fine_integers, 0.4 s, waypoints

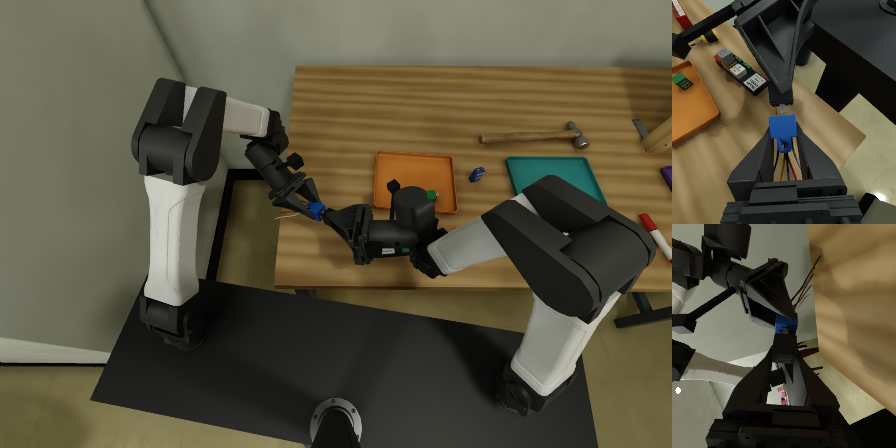R 332 69 126, -4 96 -28, -23 -28 -93, 27. L 357 113 105, -40 -65 -64, -87 48 6, 29. Camera 17 10 726, 45 8 -89, 16 -99 0
33157,6886,12593,-18450,1888,2018,2738,35666,11274,10548,12046,-19777,4943,2917

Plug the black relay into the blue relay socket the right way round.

33379,7078,12563,-18428,1874,2000,2262,35627,11271,10597,12044,-19778,4942,2430
